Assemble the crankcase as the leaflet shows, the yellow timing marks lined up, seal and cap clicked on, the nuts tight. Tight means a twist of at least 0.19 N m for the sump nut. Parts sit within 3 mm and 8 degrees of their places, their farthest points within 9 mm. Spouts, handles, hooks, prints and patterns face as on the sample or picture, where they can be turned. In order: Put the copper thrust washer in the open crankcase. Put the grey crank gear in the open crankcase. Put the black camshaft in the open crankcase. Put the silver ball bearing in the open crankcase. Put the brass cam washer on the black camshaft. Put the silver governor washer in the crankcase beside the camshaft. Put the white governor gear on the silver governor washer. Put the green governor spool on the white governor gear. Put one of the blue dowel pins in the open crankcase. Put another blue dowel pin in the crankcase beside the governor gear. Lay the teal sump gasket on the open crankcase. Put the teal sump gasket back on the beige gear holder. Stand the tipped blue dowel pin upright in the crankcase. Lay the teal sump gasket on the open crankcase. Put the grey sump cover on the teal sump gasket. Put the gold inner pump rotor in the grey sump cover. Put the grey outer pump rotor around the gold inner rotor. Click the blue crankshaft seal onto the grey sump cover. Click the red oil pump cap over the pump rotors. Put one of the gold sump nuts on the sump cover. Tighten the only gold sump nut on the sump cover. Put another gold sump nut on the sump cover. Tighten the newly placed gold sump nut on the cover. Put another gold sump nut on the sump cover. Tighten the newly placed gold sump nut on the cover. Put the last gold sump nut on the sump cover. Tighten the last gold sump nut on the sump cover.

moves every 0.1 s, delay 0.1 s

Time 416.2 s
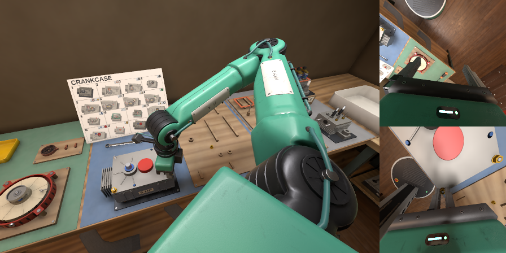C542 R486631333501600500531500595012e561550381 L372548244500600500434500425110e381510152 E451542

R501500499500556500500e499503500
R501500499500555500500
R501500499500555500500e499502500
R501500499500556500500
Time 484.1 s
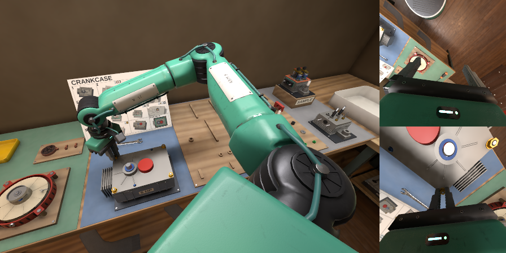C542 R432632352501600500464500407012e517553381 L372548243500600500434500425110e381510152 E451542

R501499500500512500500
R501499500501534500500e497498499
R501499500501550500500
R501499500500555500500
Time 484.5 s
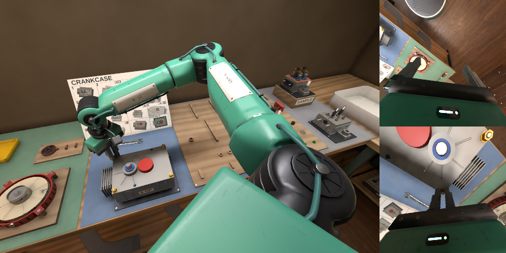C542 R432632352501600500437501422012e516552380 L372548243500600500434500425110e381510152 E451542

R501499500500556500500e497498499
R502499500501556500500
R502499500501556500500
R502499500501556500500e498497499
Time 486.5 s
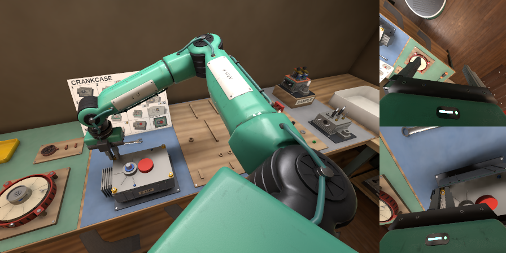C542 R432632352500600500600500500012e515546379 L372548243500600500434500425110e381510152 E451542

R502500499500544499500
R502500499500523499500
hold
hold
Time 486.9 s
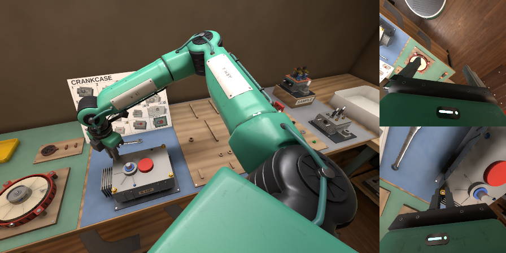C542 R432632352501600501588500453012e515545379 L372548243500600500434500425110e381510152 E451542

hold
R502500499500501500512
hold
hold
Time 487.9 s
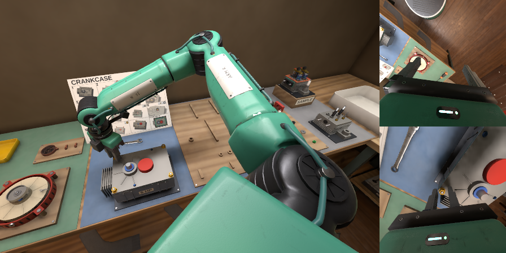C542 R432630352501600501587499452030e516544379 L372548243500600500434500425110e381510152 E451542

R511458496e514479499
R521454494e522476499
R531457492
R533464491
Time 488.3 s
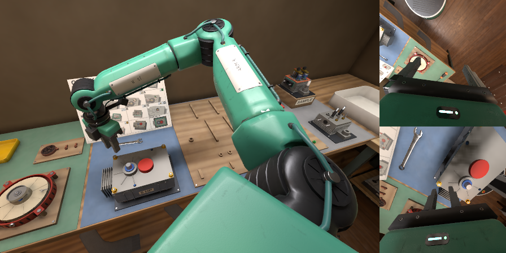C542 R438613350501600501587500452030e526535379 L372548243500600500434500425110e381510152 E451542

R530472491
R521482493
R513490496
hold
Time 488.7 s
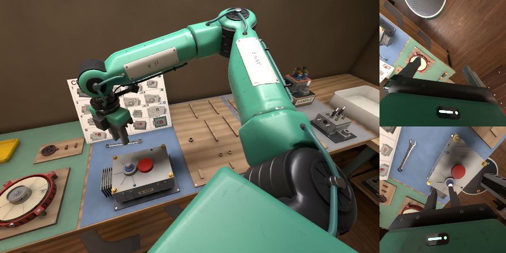C542 R448603347500600501587500452030e534532379 L372548244500600500434500425110e380510152 E451542

R502498499
hold
hold
hold
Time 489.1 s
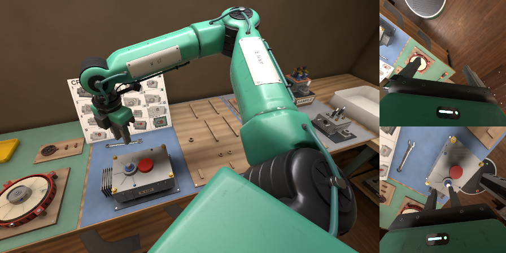C542 R449602347501600500587499451030e535531379 L372548244500600500434500425110e381510152 E451542

hold
hold
hold
hold
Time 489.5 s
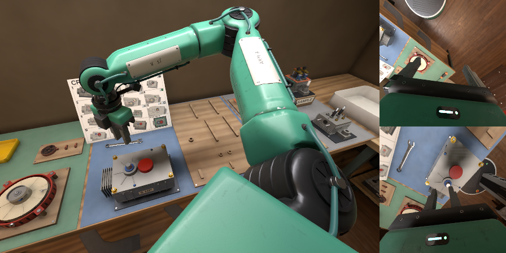C542 R449602347501600500587499452030e534531379 L372548244500600500434500425110e381510152 E451542

hold
hold
hold
hold
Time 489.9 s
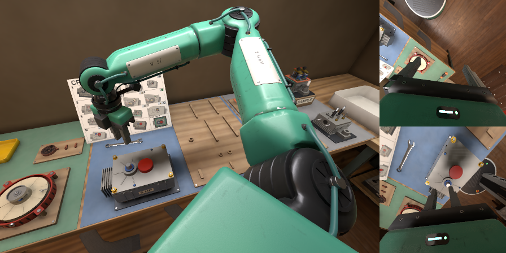C542 R449602347501600500587499452030e534531379 L372548244500600500434500425110e381510152 E451542

done
